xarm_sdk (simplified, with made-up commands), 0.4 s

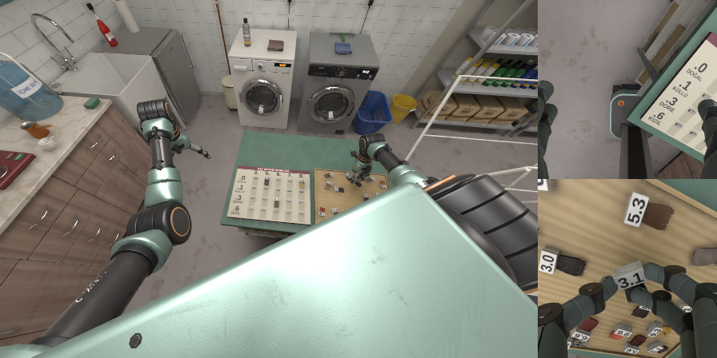R 336 -594 65, -19 -4 -98, -7 -100 5, 16, tips 0 -17 144, 12 22 147, -12 10 144. L 614 91 252, 0 0 -100, 0 -100 0, 126, tips 0 75 145, 12 -74 147, -12 -74 147. Base. Head -24 60. Camera 114 -30 830, 45 -20 -87, -41 -91 0
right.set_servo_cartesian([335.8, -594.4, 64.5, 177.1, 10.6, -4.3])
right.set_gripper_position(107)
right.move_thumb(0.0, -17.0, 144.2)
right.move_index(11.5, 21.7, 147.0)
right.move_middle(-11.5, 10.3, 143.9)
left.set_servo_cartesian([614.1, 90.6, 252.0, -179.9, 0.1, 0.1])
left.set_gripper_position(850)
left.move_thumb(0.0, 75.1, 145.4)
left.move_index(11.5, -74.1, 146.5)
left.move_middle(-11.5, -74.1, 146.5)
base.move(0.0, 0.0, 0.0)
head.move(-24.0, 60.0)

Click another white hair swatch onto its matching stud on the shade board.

right.set_servo_cartesian([377.5, -485.9, 71.9, 177.0, 10.7, -13.3])
right.set_gripper_position(24)
right.move_thumb(0.0, -15.7, 143.6)
right.move_index(11.5, 13.3, 145.0)
right.move_middle(-11.5, 15.0, 145.3)
left.set_servo_cartesian([615.1, 91.3, 251.5, -180.0, 0.2, 0.1])
